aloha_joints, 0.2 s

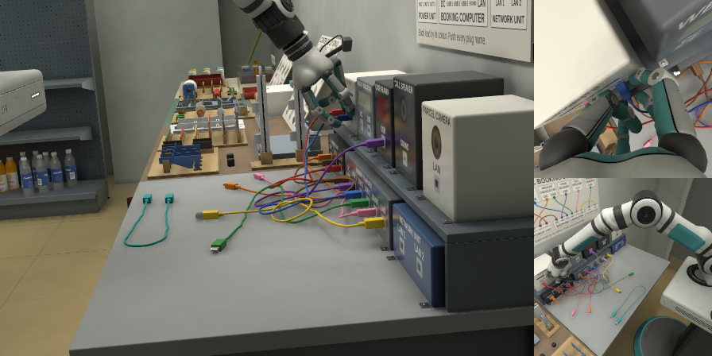R joints -33 53 75 -37 28 -119, 739 362 149, 54 1 -84, -84 -2 -54, 45, tips 0 28 100, 26 -7 146, 16 27 150, -18 26 150, -22 -9 143. Torso joints 710. Base. Camera 514 -1166 379, 3 97 -23, 100 -5 -7
[-0.582, 0.922, 1.308, -0.644, 0.497, -2.073, 0.28, 0.000, 0.028, 0.100, 0.026, -0.007, 0.146, 0.016, 0.027, 0.150, -0.018, 0.026, 0.150, -0.022, -0.009, 0.143, 0.710, 0.000, 0.000, 0.000]

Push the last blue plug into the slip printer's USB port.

[-0.581, 0.924, 1.305, -0.645, 0.497, -2.074, 0.27, 0.000, 0.028, 0.100, 0.030, -0.012, 0.148, 0.015, 0.026, 0.150, -0.016, 0.025, 0.150, -0.026, -0.014, 0.146, 0.710, 0.000, 0.000, 0.000]
